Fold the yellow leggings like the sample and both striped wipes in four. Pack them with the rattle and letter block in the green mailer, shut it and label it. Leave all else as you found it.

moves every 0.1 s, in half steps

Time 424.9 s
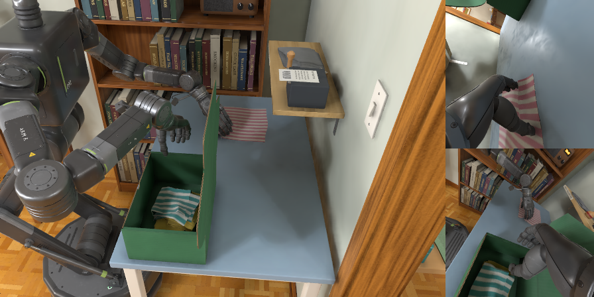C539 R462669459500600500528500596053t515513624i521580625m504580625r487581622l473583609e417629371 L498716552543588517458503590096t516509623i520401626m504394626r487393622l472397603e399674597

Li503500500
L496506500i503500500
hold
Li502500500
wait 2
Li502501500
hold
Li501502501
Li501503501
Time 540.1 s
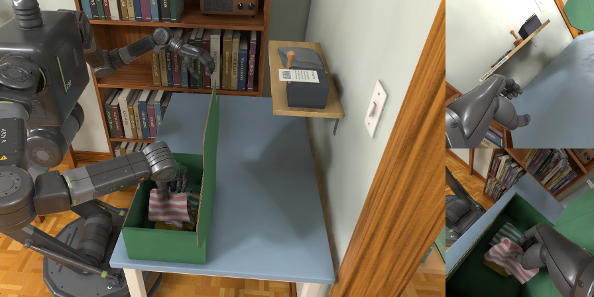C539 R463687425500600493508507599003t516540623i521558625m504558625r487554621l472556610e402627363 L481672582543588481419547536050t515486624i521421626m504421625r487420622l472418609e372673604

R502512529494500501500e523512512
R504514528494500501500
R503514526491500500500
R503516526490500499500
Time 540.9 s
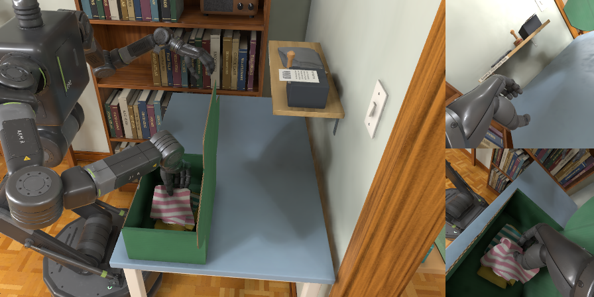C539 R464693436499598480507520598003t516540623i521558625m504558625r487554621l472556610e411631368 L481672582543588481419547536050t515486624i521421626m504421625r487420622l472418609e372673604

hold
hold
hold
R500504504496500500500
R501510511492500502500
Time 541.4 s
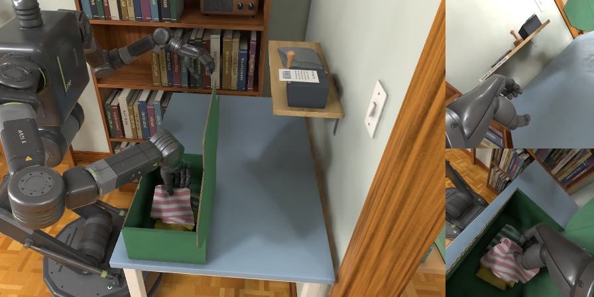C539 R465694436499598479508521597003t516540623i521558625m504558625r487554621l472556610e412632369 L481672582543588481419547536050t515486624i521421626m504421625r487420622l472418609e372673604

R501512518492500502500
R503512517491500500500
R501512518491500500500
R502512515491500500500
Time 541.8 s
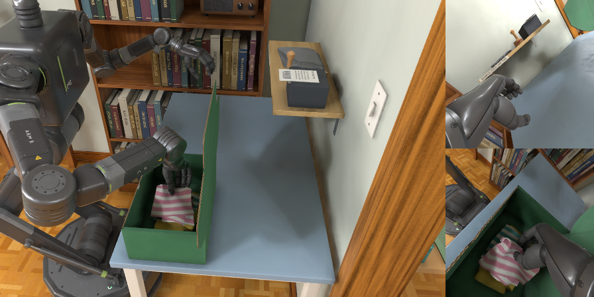C539 R465696439498596474507526596003t516540623i521558625m504558625r487554621l472556610e417634372 L481672582543588481419547536050t515486624i521421626m504421625r487420622l472418609e372673604

R502512515491500500500
R502512515491500500500
R502512515489500501500
R502514515488500500500
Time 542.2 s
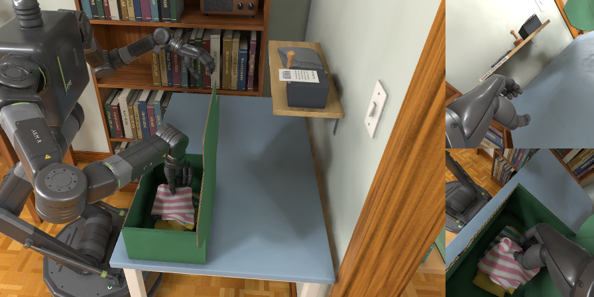C539 R465699442497594467507533594003t516540623i521558625m504558625r487554621l472556610e421635375 L481672582543588481419547536050t515486624i521421626m504421625r487420622l472418609e372673604

R501514513488500500500
R500514512488500500500
R501512511489500501500
R500512512489500501500
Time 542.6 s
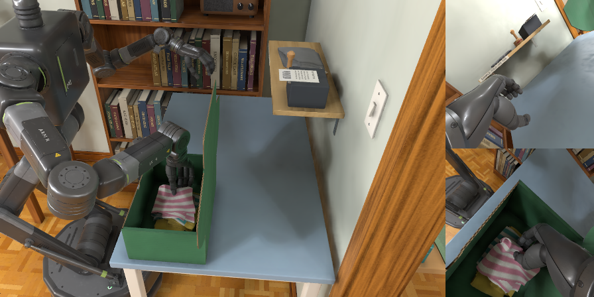C539 R465702445497591459507541591003t516540623i521558625m504558625r487554621l472556610e425637379 L481672583543588481419547536050t515486624i521421626m504421625r487420622l472418609e372673604

R500508507
hold
hold
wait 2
R500498500
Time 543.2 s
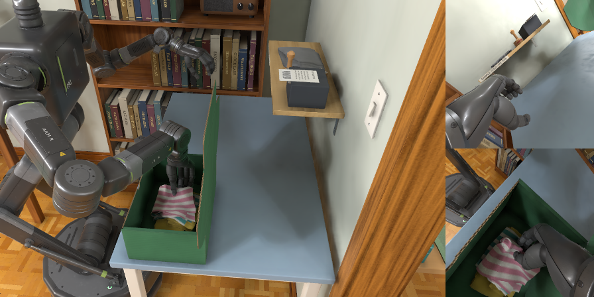C539 R465703446497590457507543590003t516540623i521558625m504558625r487554621l472556610e426638381 L481672583543588481419547536050t515486624i521421626m504421625r487420622l472418609e372673604

R501498502t500506498i499496499m500499500r500502500l500502500
R500496504502500499500t499498500i500501500m500503500r500506500l500506500
R499496503503500501500t499493501i500503500r500507500l500506500
R499496503504500500500t499486501i500509500m500509500r500510500l500509500
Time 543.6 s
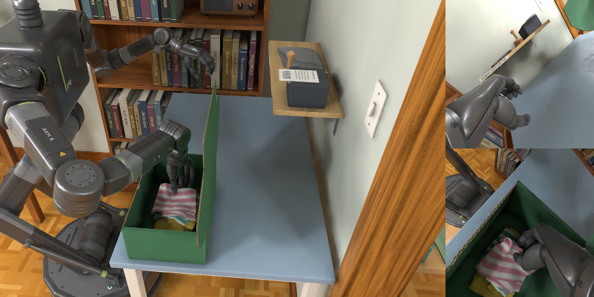C539 R465703446497591458507542590010t515535623i521560625m504561625r487560621l472562610e426638381 L481672583543588481419547536050t515486624i521421626m504421625r487420622l472418609e372673604

R499496503506500499500t500481501i500514500m500513500r500513500l501511500
R500494504507500500500i500513501m500512501r500513500l501511500
R500494504507500500500t500492500i500507500l500510500
R500496504507500500500t500498500
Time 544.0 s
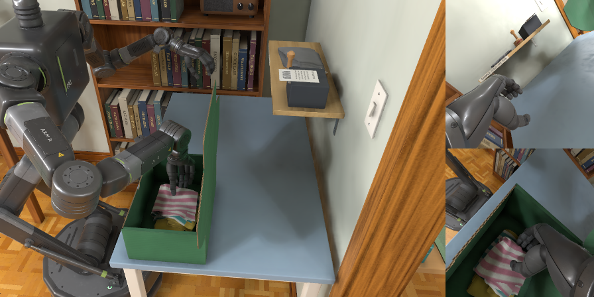C539 R466702447497593462507538592040t515519624i521574625m504574625r487574621l472575610e425638380 L481672583543588481419547536050t515486624i521421626m504421625r487420622l472418609e372673604

R500496504508500498500
R500496504508500498500
R500494504506500499500
R500496504507500500500
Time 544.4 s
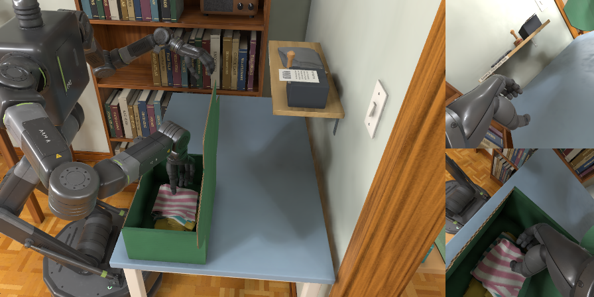C539 R466701449498594467507533594040t515519624i521574625m504574626r487575621l472577610e424638379 L481672583543588481419547536050t515486624i521421626m504421625r487420622l472418609e372673604

R500496504507500500500t500498500i500502500m500502499r500502500l500502500
R500494504509500500500
R501490506511500499500m500502500
R502490508512500498500
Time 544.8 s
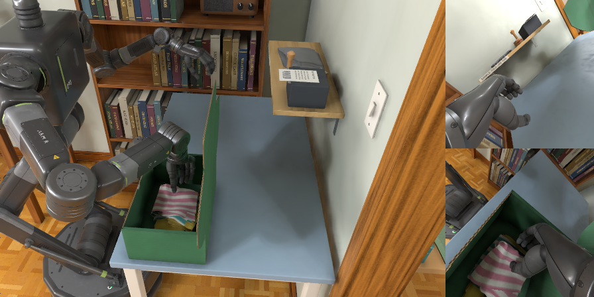C539 R466701450498596472507528596043t515518624i521576625m504576625r487576621l472579610e423638378 L481672583543588481419547536050t515486624i521421626m504421625r487420622l472418609e372673604

R500490509512500498500
R500490509512500500500
R500488509512500500500
R501484506509500500500
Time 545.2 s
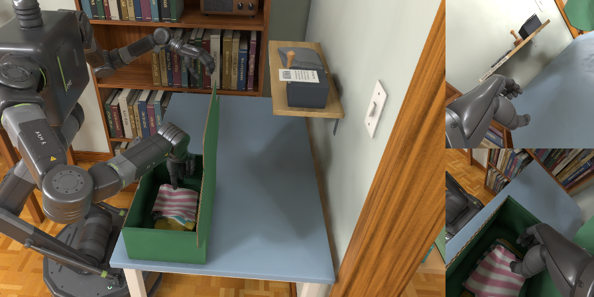C539 R466698453499598481508519598044t515517624i521576625m504576625r487577621l472579610e422638377 L481672583543588481419547536050t515486624i521421626m504421625r487420622l472418609e372673604

R499478503506500499500
R500474500504500500500
R500472500504500500500
R500472500506500499500
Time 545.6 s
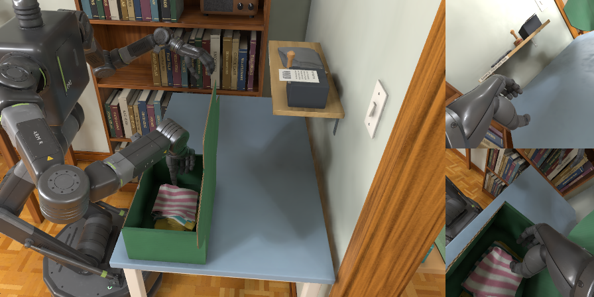C539 R466694453499599484508516598044t515517624i521576625m504576625r487577621l472579610e421637376 L481672583543588481419547536050t515486624i521421626m504421625r487420622l472418609e372673604

R500474500
R500482500503500501500
hold
hold
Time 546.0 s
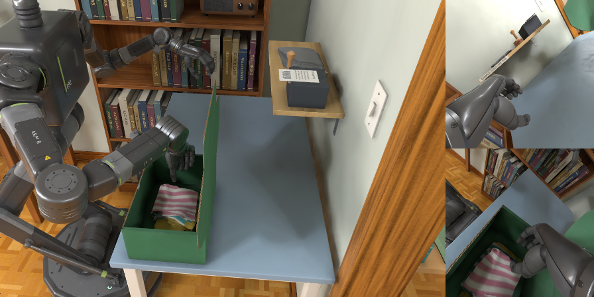C539 R466691453499599486508514599044t515517624i521576625m504576625r487577621l472579610e420636375 L481672583543588481419547536050t515486624i521421626m504421625r487420622l472418609e372673604

hold
R497474495504502500500 L509480492501494502500t500503500i500497500m500498500r500498500l500497500
R495448491507506500500e486474480 L522462485502490503500
R493430488509508500500 L528450480501488506500
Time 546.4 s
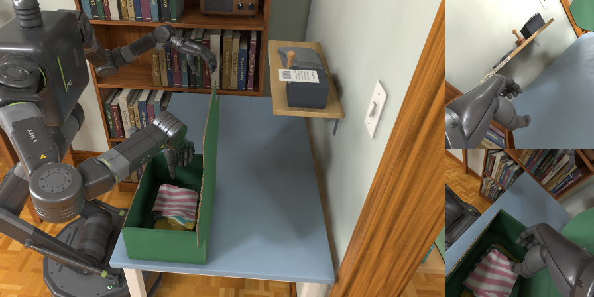C539 R466685452499599489510511599044t515517624i521576625m504576625r487577621l472579610e419634374 L484668581543589483417546533054t515488624i521418626m504419625r487418622l472415609e375672605

R491432489509506500500 L528450480501488506500
R491432489509506500500 L526450481501486506500
R491434484508508498500 L527452482501486506500
R482450464506518499500 L526452481501488506500
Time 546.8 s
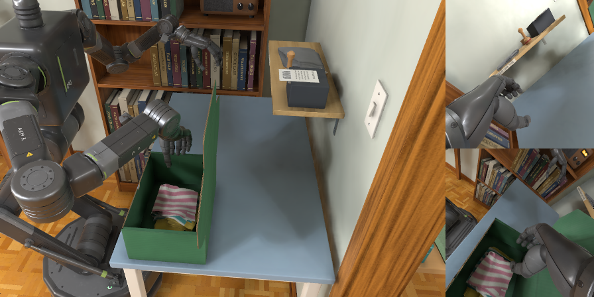C539 R464672450500600495515505599044t515517624i521576625m504576625r487577621l472579610e415629370 L489658578540591488413541525055t515488624i521418626m504419625r487418622l472415609e386669607

R472466440506526499500 L528450480503488505500
R466476425506532499500 L526450481503488505500
R464478421506534499500 L526448481503486505500
R467478422504534500500 L527450482501486506500
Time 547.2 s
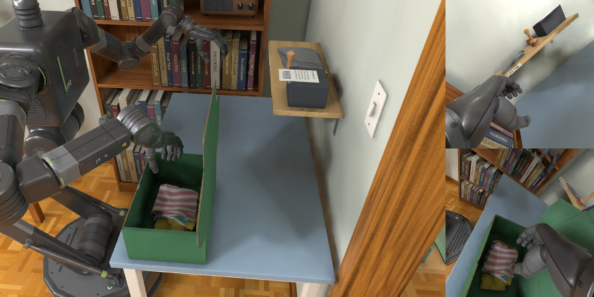C539 R459667437500600498534502594044t515517624i521576625m504576625r487577621l472579610e398622361 L494650574537593492409538519055t515488624i521418626m504419625r487418622l472415609e399664607

R468480424504534500500 L527452482501488506500
R473490425502532499500 L524456482500488509500
R477502428500528500500 L520456479500486509500
R481508430500526500500 L517458477500486509500
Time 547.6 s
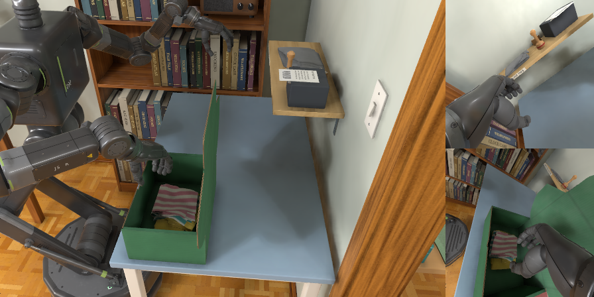C539 R453665423500600500553500585044t515517624i521576625m504576625r487577621l472579610e379613356 L498641571532595496406533511055t515488624i521418626m504419625r487418622l472415609e412658604

R483508429500526500500 L518458476500486509500
R483508429500528500500 L518458476501488511500
R482508428498528501500 L519458477501488511500
R482510428498528501500e442472508 L518458478500486509500
